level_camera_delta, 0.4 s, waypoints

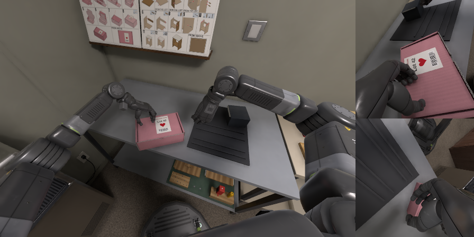R 121 403 412, -13 70 70, -25 66 -71, 32, tips 15 23 124, 21 70 126, 4 70 125, -12 71 122, -28 73 109. L -163 482 425, 2 99 -16, -89 -6 -45, 47, tips 15 -16 124, 21 -78 125, 4 -78 125, -13 -79 122, -28 -80 109. Base. Head -12 44. Camera 1381, 1 73 68, 100 -1 0

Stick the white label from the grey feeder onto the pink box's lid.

R518489502500500500549t501473500i500527499m500527499r500526500l500525496 L474457480500486496544t500521500i500479500m500477500r501478499l500481496 B500500500
